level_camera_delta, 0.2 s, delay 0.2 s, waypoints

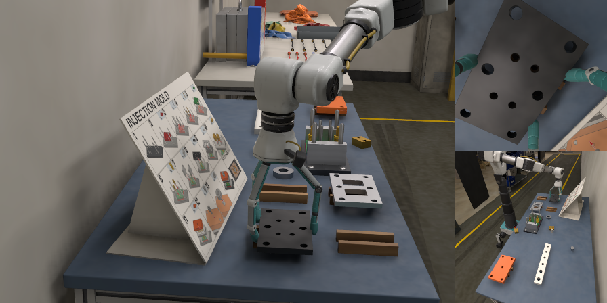R 92 500 989, 0 100 1, -100 -1 10, 105, tips 0 -77 197, 39 29 199, -43 29 200. Base. Camera 532, 0 33 94, 100 -1 0

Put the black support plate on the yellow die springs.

R505477513499501500484t500544500i490466495m505472497 B500499500
